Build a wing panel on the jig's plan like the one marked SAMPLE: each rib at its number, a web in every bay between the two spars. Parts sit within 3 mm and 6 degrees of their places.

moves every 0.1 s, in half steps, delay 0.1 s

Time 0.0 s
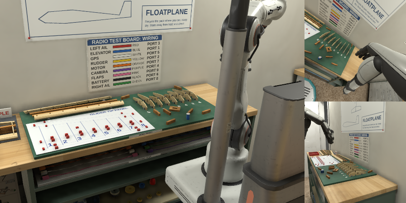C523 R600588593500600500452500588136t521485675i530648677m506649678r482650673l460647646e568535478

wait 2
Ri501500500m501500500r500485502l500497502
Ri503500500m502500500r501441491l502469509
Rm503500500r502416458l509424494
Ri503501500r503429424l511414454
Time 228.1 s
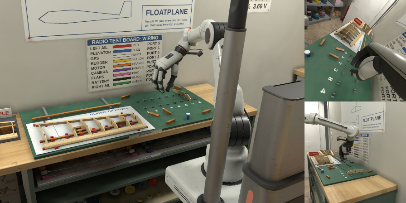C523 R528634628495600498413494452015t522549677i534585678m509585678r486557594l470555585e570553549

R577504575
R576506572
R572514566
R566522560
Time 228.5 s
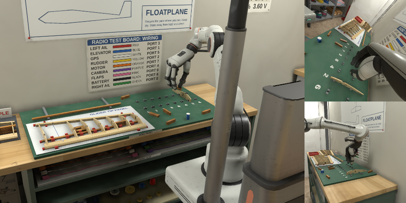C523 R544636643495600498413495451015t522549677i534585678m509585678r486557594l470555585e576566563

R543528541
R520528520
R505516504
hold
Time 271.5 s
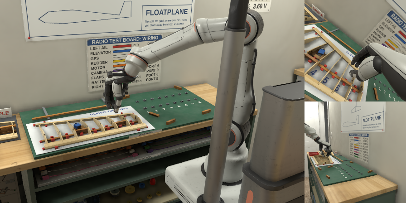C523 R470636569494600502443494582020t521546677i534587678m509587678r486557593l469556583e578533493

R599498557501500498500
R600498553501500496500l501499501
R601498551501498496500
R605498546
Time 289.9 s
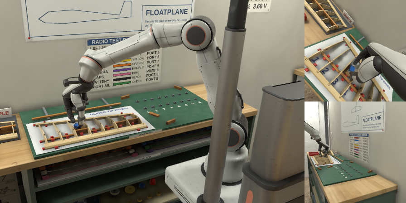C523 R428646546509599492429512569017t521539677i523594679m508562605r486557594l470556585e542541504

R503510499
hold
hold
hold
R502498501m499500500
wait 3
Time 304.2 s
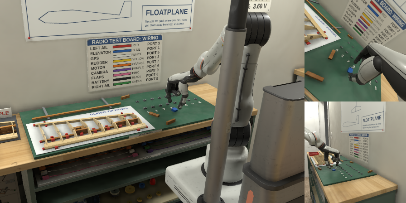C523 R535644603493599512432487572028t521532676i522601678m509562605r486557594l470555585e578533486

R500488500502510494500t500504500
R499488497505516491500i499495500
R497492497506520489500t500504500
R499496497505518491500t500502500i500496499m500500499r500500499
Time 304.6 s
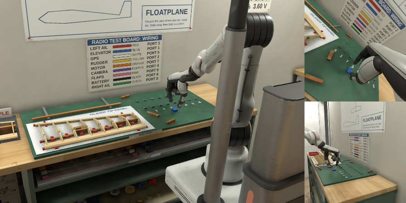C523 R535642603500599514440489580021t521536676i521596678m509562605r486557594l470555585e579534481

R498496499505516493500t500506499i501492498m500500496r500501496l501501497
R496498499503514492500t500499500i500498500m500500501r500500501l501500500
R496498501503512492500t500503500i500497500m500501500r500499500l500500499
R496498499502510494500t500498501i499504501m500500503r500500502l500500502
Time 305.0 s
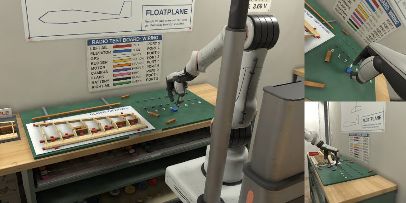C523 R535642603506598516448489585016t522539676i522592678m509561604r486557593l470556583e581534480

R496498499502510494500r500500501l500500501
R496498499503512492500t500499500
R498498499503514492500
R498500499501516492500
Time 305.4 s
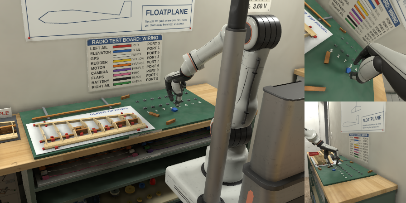C523 R535641603513598517456490589018t521538677i522594678m509561606r486557594l470555585e583534480

R498500499502520488500
R497498501503524486500
R497496503504526484500
R496498505502528482500
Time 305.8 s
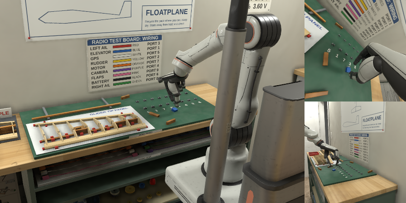C523 R535641603523596516470491595018t521538676i521594678m509561606r486557594l470555585e582534485

R496498505500530481500
R496500505498530482500
R496502505498530482500
R496504505497530480500
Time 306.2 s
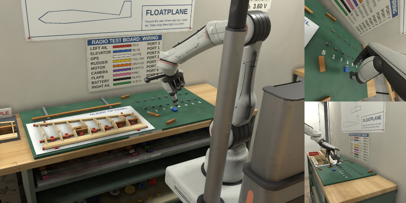C523 R535640604539592508494493600018t521538676i521594678m509561606r486557594l470555585e575533496

R496504505496530482500
R498504506495530483500
R500504506493530483500
R498506506492530482500
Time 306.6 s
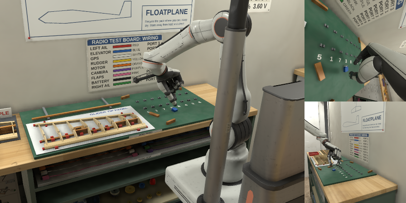C523 R534641605549587497514495599018t521538676i521594678m509561606r486557594l470555585e563535508

R499506504492530482500
R501506504492530482500
R501504504491530484500
R502504507488530485500
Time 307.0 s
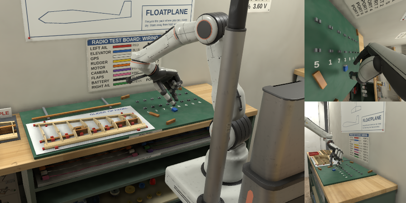C523 R534641605557579478538498592018t521538676i521594678m509561606r486557594l470555585e552541520

R502506505488530485500
R502506505488530485500
R502506505488530485500
R504506506486530486500
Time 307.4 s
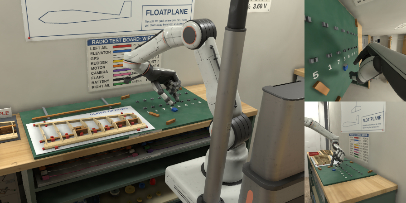C523 R534642605558572461556500583018t521538676i521594678m509561606r486557594l470555585e543549532

R504506506485530488500
R505508504486526491500
R506516502489520494500
R504522501493512495500
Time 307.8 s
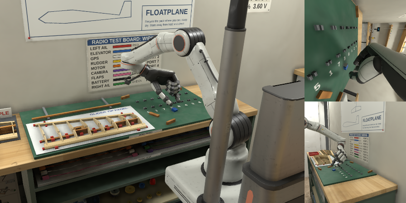C523 R534644605552564444572502569018t521538676i521594678m509561606r486557594l470555585e538559543

hold
hold
R503498499
R503500499
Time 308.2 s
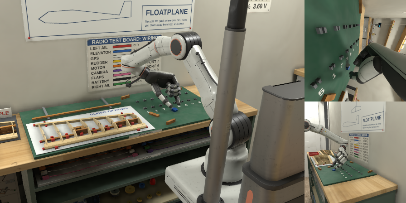C523 R534646605551562441575502567018t521538676i521594678m509561606r486557594l470555585e537561544

R503502499
R503512497502502501500
R501522496
R501526498502502501500
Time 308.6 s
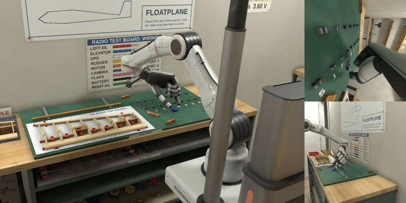C523 R534648605551562440575502566018t521538676i521594678m509561606r486557594l470555585e537562545

R503522499
R503510499
hold
hold
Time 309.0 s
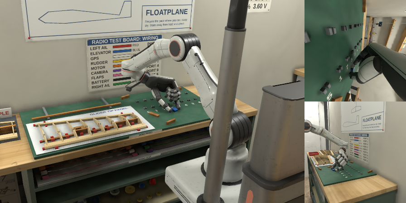C523 R534652605551563441576501566018t521538676i521595678m509561606r486557594l470555585e536563546

Rt500503500i500497500
Rt500505500i500495500
hold
Rt500504500i501494500
Rt500503500i501494500
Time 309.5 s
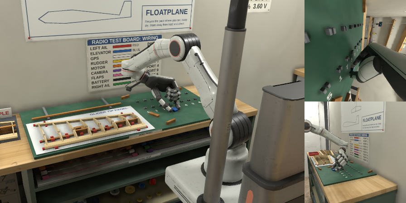C523 R534652605550563441575501566012t522543676i521591678m509561606r486557594l470555585e536562546

Rt500503500i501494500
Rt500504500i501492499
Ri501492499
Rt500501500i501495499
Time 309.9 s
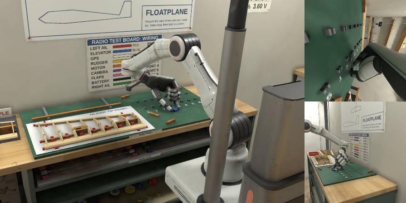C523 R534652605551563441575501566007t522546677i522587679m509561606r486557594l470555585e536562546

Rt500503499i501494498m500500497r500501497l501500498
Rm500500496r500500496l501500496
Rt500506498i501493498m500499495r500500496
Rt500506499m500500495r500500496l500501497
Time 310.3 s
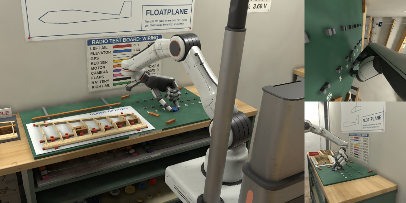C523 R534652605551563441575501566007t522546677i522586679m509561602r486557590l470555581e536562546

hold
Rt500505499m500501497r500501497l500501498
R503496499
R503494499
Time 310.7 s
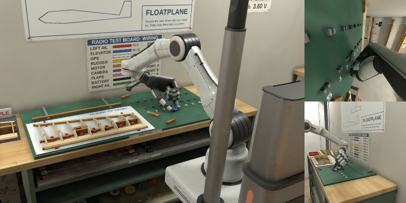C523 R534652605551563441575501566007t522546677i522586679m509562598r486558587l470557579e536562546

R503490499
R503490499
R503488499
R501488498
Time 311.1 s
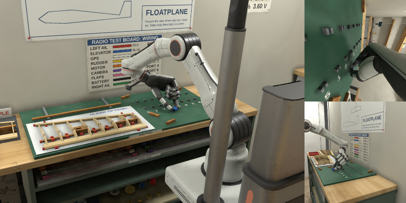C523 R534650605550563441575501566007t521546677i522586679m509562598r486558587l470557579e537562545

hold
hold
hold
hold
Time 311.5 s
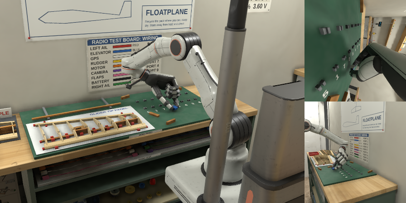C523 R534649605550563441576501566007t521546677i522586679m509562598r486558587l470557579e537561545

hold
R504498499
hold
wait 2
R503490499505502504500
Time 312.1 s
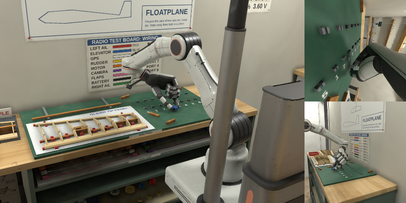C523 R534649605550563441576501566007t521546677i522586679m509562598r486558587l470557579e537561545

R503484497512502508500
R504484495518504515500
R504490495522506521500
R506492496526508522500
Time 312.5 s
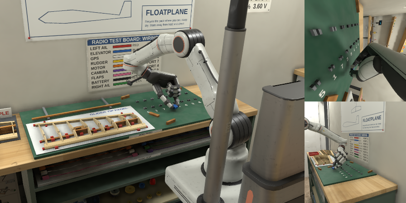C523 R534647605542574448577501563007t521546677i522586679m509562598r486558587l470557579e542554539

R506492494526508522500
R505492493528506523500
R505492493529506521500
R506494494529508521500
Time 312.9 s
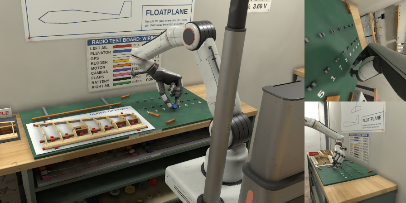C523 R534647605527589463580501560007t521546677i522586679m509562598r486558587l470557579e550545530

R506494494529508521500
R507494492527508520500
R507494492527506520500
R507496492529506519500
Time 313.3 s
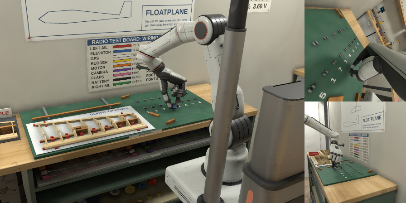C523 R535647605513597478583502556007t521546677i522586679m509562598r486558587l470557579e558539519

R505496491529508519500
R505496491527508518500
R507496492527506518500
R507498492528506516500
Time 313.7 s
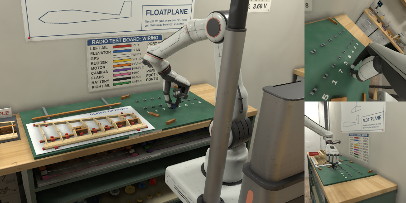C523 R535647604498600500585502552007t521546677i522586679m509562598r486558587l470557579e567535507

R505498491528508516500
R505500491530508517500
R505500491528506516500
R506502489521506512500
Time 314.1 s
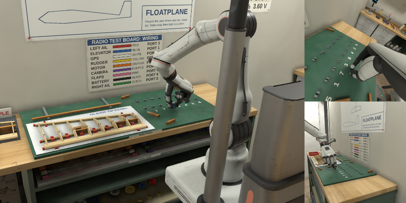C523 R535646604486596522588502548007t521546677i522586679m509562598r486558587l470557579e573533498

R508504488514504507500
R507504492
hold
hold
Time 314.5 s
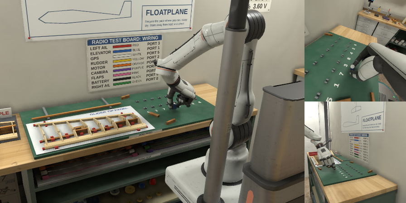C523 R536647603481593532588502547007t521546677i522586679m509562598r486558587l470557579e575533495

hold
hold
R501502498506504502500
R502506494514512507500
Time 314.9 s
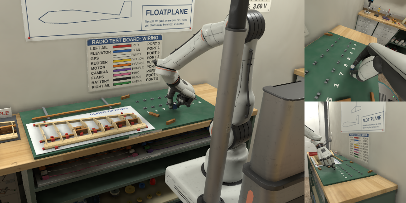C523 R536647603482593532589502546007t521546677i522586679m509562598r486558587l470557579e575533495

R501508492521516507500
R500508494521516507500
R499510496517512506500
R503510497
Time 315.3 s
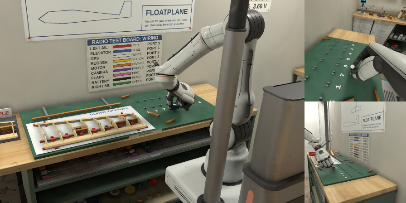C523 R536648602481586547593501536007t521546677i522586679m509562598r486558587l470557579e574533496

R503506499
R502504501
hold
hold
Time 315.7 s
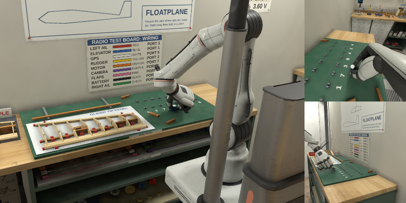C523 R536650602481585549594501535007t521546677i522586679m509562598r486558587l470557579e574533497

hold
R500500500
R500502500
hold
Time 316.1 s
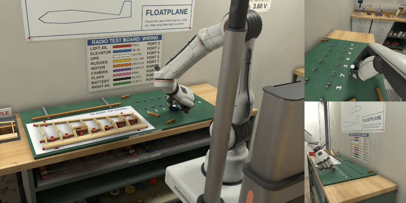C523 R536650602481585549594501535007t521546677i522586679m509562598r486558587l470557579e573533497

R503504499
R500498500
R500498500
hold
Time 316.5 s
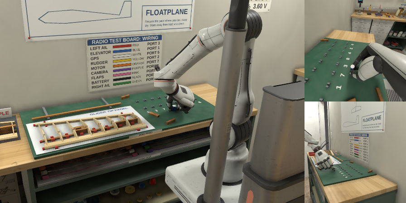C523 R536650602481585549593501536007t522546677i522586679m509562598r486558587l470557579e574533497

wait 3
Rt500503499i500497499
Rt500501500i500499500
Rt500499500i500501500
Rt500498500i500502500
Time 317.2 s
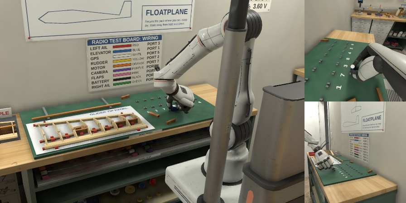C523 R536650602481585549593501536009t521544677i522587679m509562598r486558587l470557579e574533497

Rt500498500i500502500
Rt500497500i499503500
Rt500492500i499509500m500500503r500500503l500500502
Rt500494500l500499503
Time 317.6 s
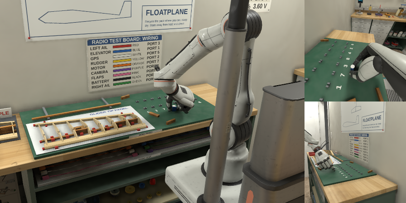C523 R536650602481585549593501536014t521541677i522590679m509562598r486558587l469557579e573533497

Rm499500503r500498504l501498504
Rm499500503r500500503l501499503
Rm499500503r500500503l501500503
Rm500500503
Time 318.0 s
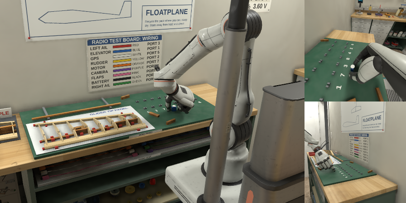C523 R536650602481585549593501536021t521537677i522596679m509562603r486557593l470555584e573533497

Rm500500503r499500502l500500501
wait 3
R503498499
R503494499
R503488497
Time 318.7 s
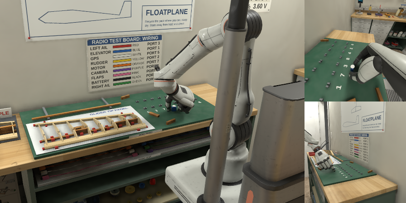C523 R536650602481585549593501536021t521537677i521597679m509562605r486557594l470555584e574533497

R501480496
R502474494
R505470493
R505474493
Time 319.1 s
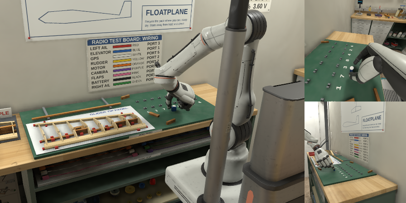C523 R536645601481585549593501536021t521537677i521597679m509562605r486557594l470555584e577533493

R501486496
hold
hold
hold
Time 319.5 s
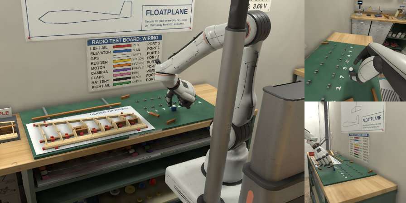C523 R536643600481585549594501535021t521537677i521597679m509562605r486557594l470555584e578533492

hold
R494486498496494499500t500499500i500501500
R489476496492488497500t500493500i500506500
R487478495488480493500t500488500i500512500
R486488497484472492500
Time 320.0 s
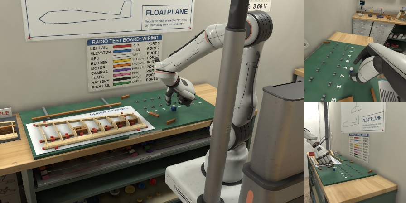C523 R535640600480587544591501541027t521533677i522600679m509562605r486557594l470555584e581533489

R485492499482470491500
R487492500483470489500
R487492500483470488500i500500499
R487494500485470488500
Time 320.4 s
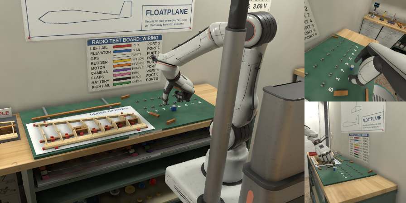C523 R532639598479594527580500561039t521525677i522609679m509562605r486557594l470555584e582533488

R487496500486470486500
R488496498486470485500
R486496497486470485500
R486496497486470485500
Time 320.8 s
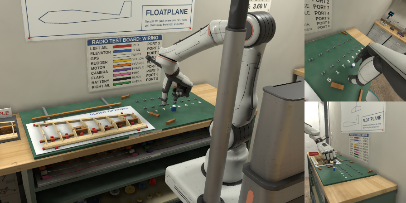C523 R529638597486598511564500577039t521525677i522609678m509562605r486557594l470555584e580533489

R484496496489470483500
R484498496491470484500
R484498496491470484500
R485500495492470482500
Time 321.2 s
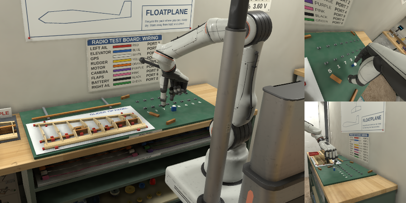C523 R526638596498600501544500590039t521525677i522609678m509562605r486557594l470555584e578533492

R485498495492470480500
R485498495494470481500
R483500494496470482500
R483502494496470482500
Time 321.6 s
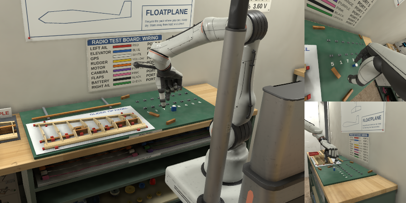C523 R523638595516599497520500598039t521525677i522609678m509562605r486557594l470555584e576533494

R484500492497470480500
R486500493499472480500
R484502490500470481500
R484502490500470481500
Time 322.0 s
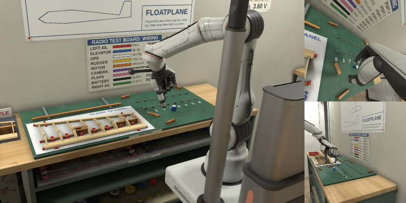C523 R519638593532595501497500600039t521525677i522609678m509562605r486557594l470555584e574533496

R486502491500470481500
R486502491502470482500
R487504489505470481500
R485504488507470481500
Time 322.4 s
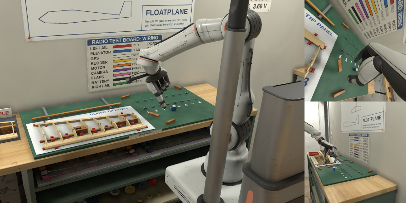C523 R517638592544589510477500597039t521525677i522609678m509562605r486557594l470555584e573533496

R487504489507470481500
R489504490507470481500
R487504489508470484500
R490506488508470484500
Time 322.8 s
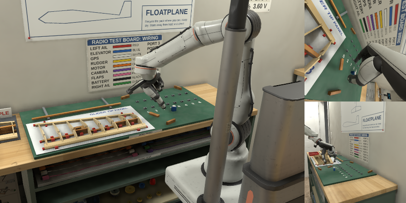C523 R514639590553581526456500590039t521525677i522609678m509562605r486557594l470555584e574533496

R490506486511470483500
R490508488512470483500
R491510488512470485500
R493512489512470485500
